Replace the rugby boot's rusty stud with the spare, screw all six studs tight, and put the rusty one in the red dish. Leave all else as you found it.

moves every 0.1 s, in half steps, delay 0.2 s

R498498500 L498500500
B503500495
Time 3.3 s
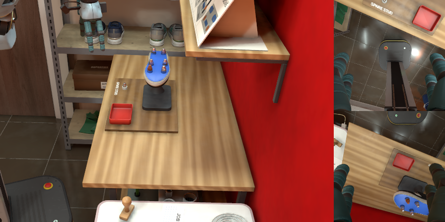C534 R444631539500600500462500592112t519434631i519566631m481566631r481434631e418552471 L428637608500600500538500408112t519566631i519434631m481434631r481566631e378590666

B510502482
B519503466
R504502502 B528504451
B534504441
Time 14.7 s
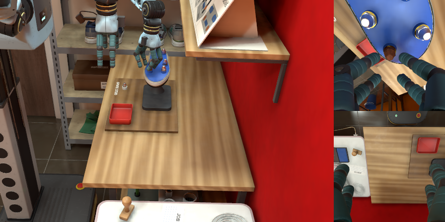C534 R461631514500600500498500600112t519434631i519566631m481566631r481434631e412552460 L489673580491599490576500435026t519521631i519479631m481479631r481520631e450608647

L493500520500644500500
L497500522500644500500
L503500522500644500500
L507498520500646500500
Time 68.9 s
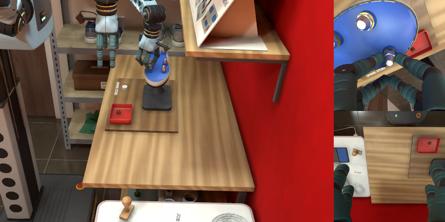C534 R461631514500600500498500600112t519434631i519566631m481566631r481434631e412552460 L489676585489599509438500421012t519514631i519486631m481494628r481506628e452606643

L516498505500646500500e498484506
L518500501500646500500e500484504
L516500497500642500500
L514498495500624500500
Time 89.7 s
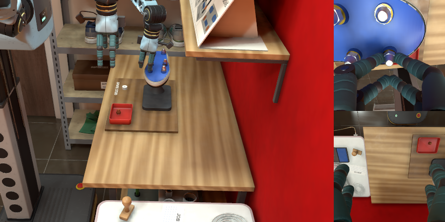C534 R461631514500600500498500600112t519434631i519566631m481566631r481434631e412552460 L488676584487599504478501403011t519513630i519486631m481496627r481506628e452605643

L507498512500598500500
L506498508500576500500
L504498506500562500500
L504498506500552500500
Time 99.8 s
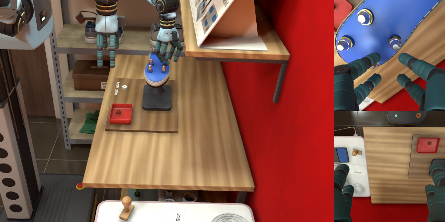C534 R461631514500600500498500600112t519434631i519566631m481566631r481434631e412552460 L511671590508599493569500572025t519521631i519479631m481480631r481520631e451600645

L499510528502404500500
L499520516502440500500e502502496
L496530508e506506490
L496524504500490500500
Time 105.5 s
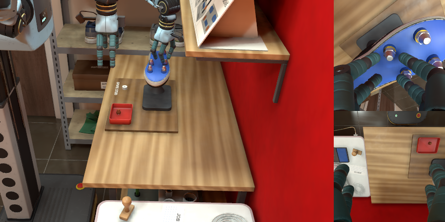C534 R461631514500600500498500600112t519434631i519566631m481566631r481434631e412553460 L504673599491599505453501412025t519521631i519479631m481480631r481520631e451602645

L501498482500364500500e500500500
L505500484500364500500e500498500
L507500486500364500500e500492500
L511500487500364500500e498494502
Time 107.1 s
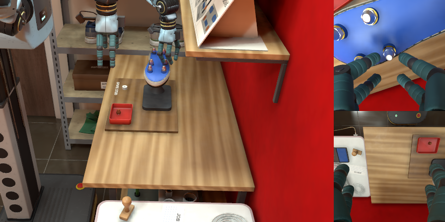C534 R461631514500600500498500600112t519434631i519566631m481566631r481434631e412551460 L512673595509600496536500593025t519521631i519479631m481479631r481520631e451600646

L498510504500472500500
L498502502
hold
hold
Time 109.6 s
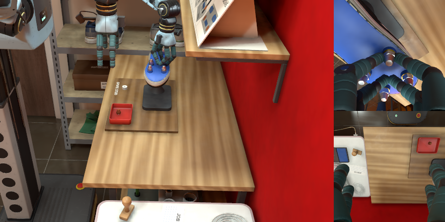C534 R461631514500600500498500600112t519434631i519566631m481566631r481434631e412552460 L504676594492600494568501426012t519514631i519486631m481493628r481505628e451604645

L497498522500634500500
L501500522500634500500
L503498520500636500500
L507498518500636500500
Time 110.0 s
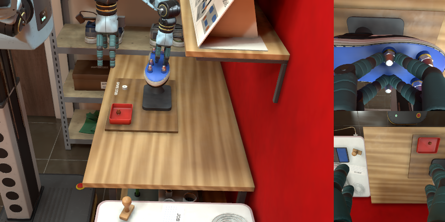C534 R461631514500600500498500600112t519434631i519566631m481566631r481434631e412552460 L503676597490600501493501400012t519514631i519486631m481493628r481505628e451604645

L511498515500636500500
L515500513500634500500
L516500509500634500500
L516498505500636500500
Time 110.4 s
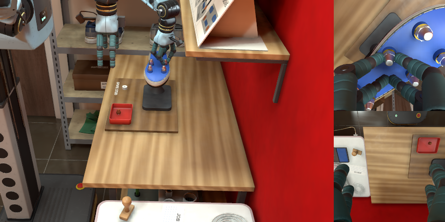C534 R461631514500600500498500600112t519434631i519566631m481566631r481434631e412552460 L505676600494599508422501437012t519514631i519486631m481493628r481505628e451603645

L516498501500632500500
L514500499500618500500
L512498497500596500500e500496500
L506498498500560500500e502492496
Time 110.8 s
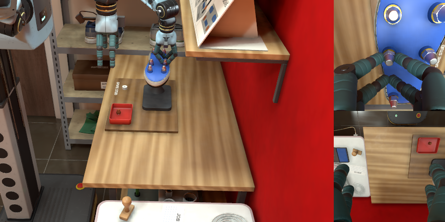C534 R461631514500600500498500600112t519434631i519566631m481566631r481434631e412552460 L508676601502600510401500512012t519513631i519486631m481493628r481505628e451603645

L502498500500530500500
hold
hold
hold
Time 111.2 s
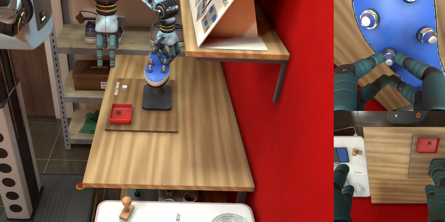C534 R461631514500600500498500600112t519434631i519566631m481566631r481434631e412551460 L510676601505600508415500553012t519513631i519486631m481493628r481505628e451602646

L494488504500474500500t500492497i500512495m500504498r500495498
L490478504500446500500t500497499i500504498m500501499r500498499
L486476505500410500500t500501500i500499500m500499500r500501500
L480482503500386500500t500503500i500497500m500497500r500503500
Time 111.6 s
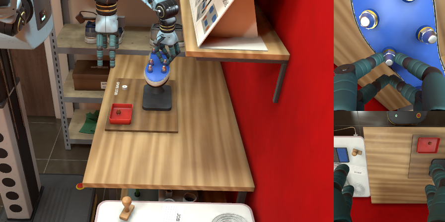C534 R461631514500600500498500600112t519434631i519566631m481566631r481434631e412551460 L510676601505600508414500551012t519513631i519485631m481493628r481505628e451602646

L478492501500370500500t500506500i500493500m500495500r500505500
L478498497500364500500t500506500m500491501r500510501
L480498495500364500500i500496500m500491502r500511502
L482500491500364500500m500493502r500509502
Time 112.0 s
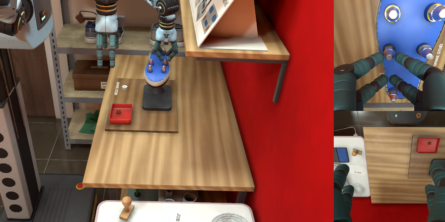C534 R461631514500600500498500600112t519434631i519566631m481566631r481434631e412551460 L507673601500600510400500492017t519517631i519483631m481490628r481508628e451601645

L483498489500364500500m500495502
L485500485500362500500m500497501r500503501
L489498483500362500500
L493500482500362500500e502500498
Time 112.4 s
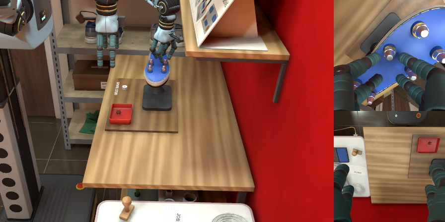C534 R461631514500600500498500600112t519434631i519566631m481566631r481434631e412551460 L504673600493600506438500422024t519520631i519480631m481481631r481519630e451602645

L499498482500364500500m500499500e502498498
Re502502502 L503498482500364500500e500498498
L505498484500364500500e500498500
L507498486500364500500
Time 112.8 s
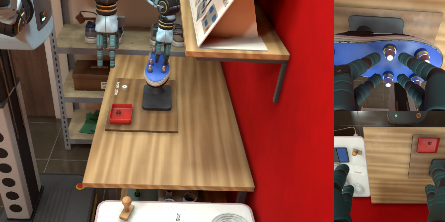C534 R461631514500600500498500600112t519434631i519566631m481566631r481434631e412552460 L503673596490600499515500401025t519520631i519480631m481480631r481520631e451602645

L511500487500364500500
L515500489500362500500
L516500495500362500500
L516498499500362500500
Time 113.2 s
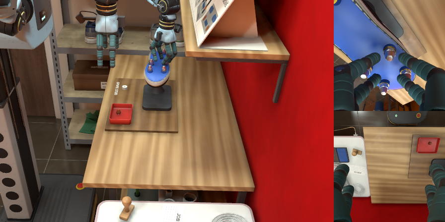C534 R461631514500600500498500600112t519434631i519566631m481566631r481434631e412551460 L505673593494600492583501444025t519520631i519480631m481479631r481520631e451602646

L516498503500364500500
L516498505500364500500
L516498509500364498500e502488498
L513498513500362498500e502486496
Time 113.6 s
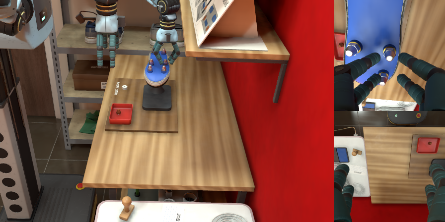C534 R461631514500600500498500600112t519434631i519566631m481566631r481434631e412551460 L508673593501600491597501523025t519520631i519480631m481479631r481520631e451601647

L509498516500362500500e500484496
L507500518500366500500
L503510518500384500500
L501520514500408498500
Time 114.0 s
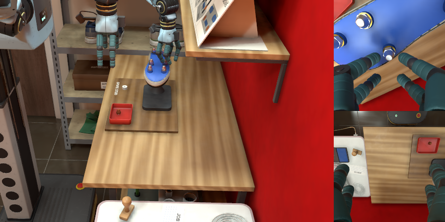C534 R461631514500600500498500600112t519434631i519566631m481566631r481434631e412552460 L511673595508600495550500587025t519520631i519480631m481479631r481520631e451599647

L498520510500442498500
hold
hold
hold
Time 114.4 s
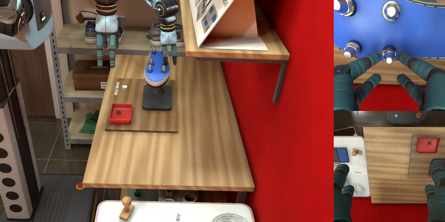C534 R461631514500600500498500600112t519434631i519566631m481566631r481434631e412552460 L512676597510599500493500600025t519520631i519480631m481479631r481520631e451599645

hold
L498498500t500495500i500505500m500505500r500496500
hold
L496498498t500495500i500505500m500505500r500496500
L496498498498504500500t500495500i500505500m500505500r500496500
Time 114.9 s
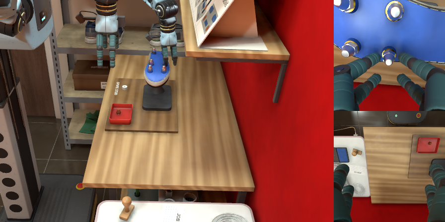C534 R461631514500600500498500600112t519434631i519566631m481566631r481434631e412552460 L512676597510599501489500599023t519519631i519480631m481480631r481520631e451599645

L496498496498524500500i500505500m500505500r500496500
L498498494500550500500t500499500i500501500m500502500r500498500
L495498488500584500500t500495498i500506497m500504498r500496498
L493500484500610500500t500492496i500512495m500509496r500491496
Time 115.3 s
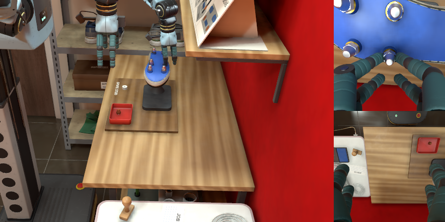C534 R461631514500600500498500600112t519434631i519566631m481566631r481434631e412552460 L512676597510599500493501600014t519515632i519485632m481486631r481514631e451599646

L489500485500628500500t500490495i500516493m500512494r500488494
L485498485500634500500i500515494m500509496r500491496
L481498487500638500500
L480498491500638500500t500491497
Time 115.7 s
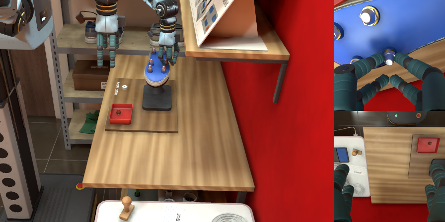C534 R461631514500600500498500600112t519434631i519566631m481566631r481434631e412552460 L511676595508600494550501587012t519514631i519486631m481494628r481507628e451601646

L478498495500638500500
L478498499500636500500
L478498503500636500500
L478498507500638500500e502498492
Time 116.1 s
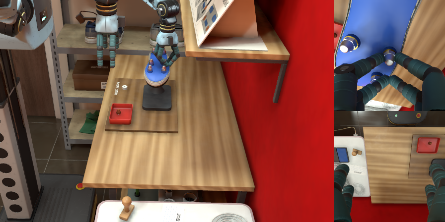C534 R461631514500600500498500600112t519434631i519566631m481566631r481434631e412552460 L508676592501600490597501522012t519514631i519486631m481494628r481507627e451603646

L481498511498638500500
L483498513498638500500
L485498517500636500500
L489498519500636500500
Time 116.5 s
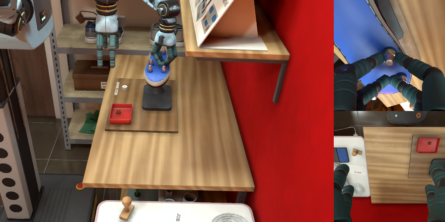C534 R461631514500600500498500600112t519434631i519566631m481566631r481434631e412551460 L505676593494600492583501444012t519514631i519486631m481494628r481507627e451603645

L493498520500638500500
L497498520500638500500
L501498520500638500500
L505498520500636500500
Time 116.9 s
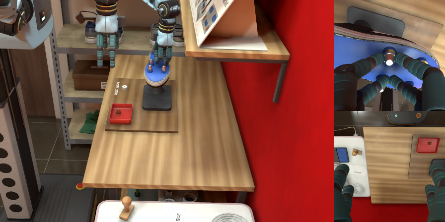C534 R461631514500600500498500600112t519434631i519566631m481566631r481434631e412551460 L503676596490599499515501401012t519514631i519486631m481494628r481507627e451603645

L509498518500636500500
L511498515500636500500
L515498511500638500500
L516498507500638500500
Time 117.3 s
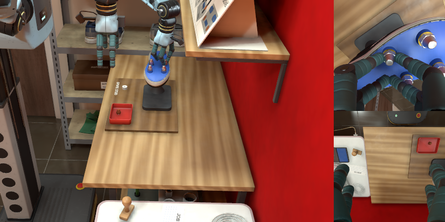C534 R461631514500600500498500600112t519434631i519566631m481566631r481434631e412551460 L504676599492599507438501422012t519514631i519486631m481494628r481507627e451603644

L516498503500638500500
L516498501498634500500
L514498497498618500500
L512498495500596500500
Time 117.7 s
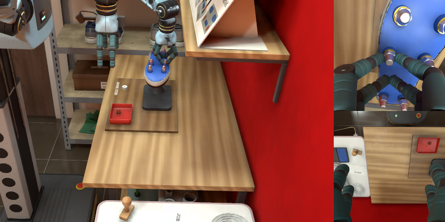C534 R461631514500600500498500600112t519434631i519566631m481566631r481434631e412551460 L507676601500599510400500493012t519514631i519486631m481494628r481507627e451603645

L506498498500560498500
L502498498500530498500
L498498500
hold
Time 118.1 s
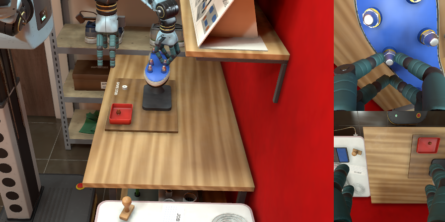C534 R461631514500600500498500600112t519434631i519566631m481566631r481434631e412551460 L510676601505599508414500551012t519514631i519486631m481494628r481507627e451603646

hold
hold
L494488502500474502500t500495498i500507497m500502499r500498499e506490490
L490478504500446502500t500501500i500501500m500501500r500501500
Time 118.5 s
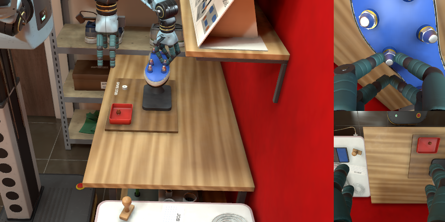C534 R461631514500600500498500600112t519434631i519566631m481566631r481434631e412551460 L510676601506599508416501555012t519514631i519486631m481494628r481507627e451603646

L486476505500412502500t500502500i500498500m500498500r500502500
L480482505500386500500t500504500i500495500m500496500r500504500
L478492501500372500500t500506500i500494500m500491501r500507501
L478498499500366500500i500495500m500490502r500509502
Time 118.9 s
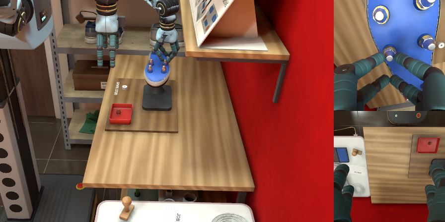C534 R461631514500600500498500600112t519434631i519566631m481566631r481434631e412551460 L508674601502600509403500522014t519515631i519485631m481493628r481509628e451601646

L480500495500364502500m500491502r500508502
L482500491500364500500m500494502r500506502
L483498487500364500500m500496502r500504502
L485498485500364500500m500497501
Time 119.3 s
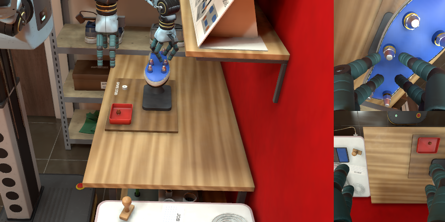C534 R461631514500600500498500600112t519434631i519566631m481566631r481434631e412551460 L505673600494600508416500445025t519521631i519480631m481483630r481517629e451601645

L489498485500364500500e500500500
L493498482500364500500r500501500e500498500
L497498482500366500500e498496502
L501498482500366500500
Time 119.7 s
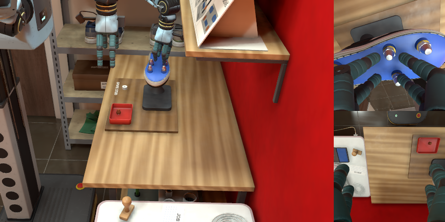C534 R461631514500600500498500600112t519434631i519566631m481566631r481434631e412552460 L503673597490600502483500402025t519521631i519479631m481480631r481520631e451602645

L505500484500364500500
L509500486500364500500
L511498487500364500500
L513498489500364500500
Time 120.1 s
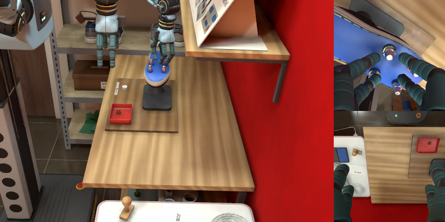C534 R461631514500600500498500600112t519434631i519566631m481566631r481434631e412552460 L504673594492600494560500420025t519521631i519479631m481479631r481521631e451602646

L516498493500364500500
L516498497500364500500
L516498503500364498500e502488500
L516500505500364498500e500486498
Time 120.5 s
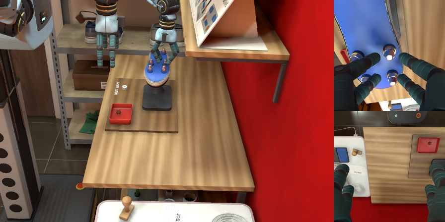C534 R461631514500600500498500600112t519434631i519566631m481566631r481434631e412552460 L507673592499600491599500489025t519521631i519479631m481479631r481521631e451601646

L514500509500364500500e502486494
L513498511498364500500
L511498515500364500500
L507500518500368500500
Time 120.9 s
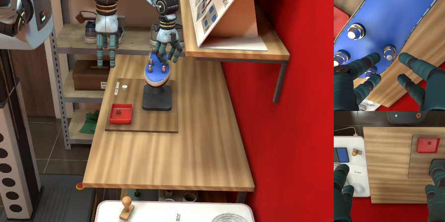C534 R461631514500600500498500600112t519434631i519566631m481566631r481434631e412552460 L510673593506600493576500565025t519521631i519479631m481479631r481521631e451599646

L505510518500386500500
L501522514500408498500
L498520510500442498500
hold
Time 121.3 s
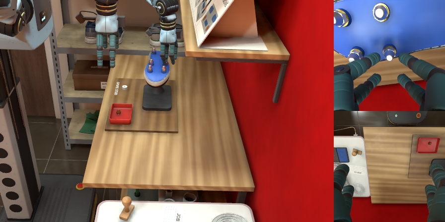C534 R461631514500600500498500600112t519434631i519566631m481566631r481434631e412552460 L512674596509600499512500599025t519521631i519479631m481479631r481521631e451598646

hold
hold
hold
L498500500t499496500i500505500m500505500r500496500
